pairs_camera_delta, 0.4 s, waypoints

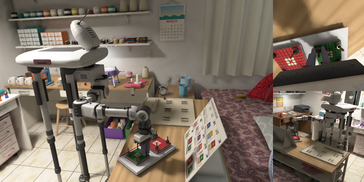R 48 319 1064, 5 94 33, -74 26 -62, 19. Base. Camera 723, -5 -94 -34

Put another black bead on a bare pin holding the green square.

position x=+0 y=+0 z=+0 rotation rx=-0.1 ry=+0.0 rz=-0.1 grip=+14 | base forward=+0 left=+0 turn_left=+0.0
